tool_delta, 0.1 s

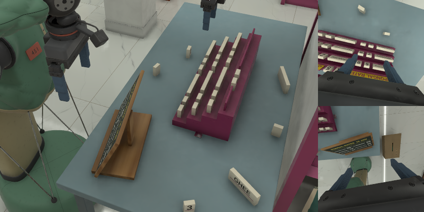R -188 516 609, 0 100 0, -24 0 -97, 110. L 178 649 1078, 0 100 0, 37 0 93, 76. Base. Camera 877, 0 70 71, 100 0 0

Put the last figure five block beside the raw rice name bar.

R500500500 L499500488500500500534
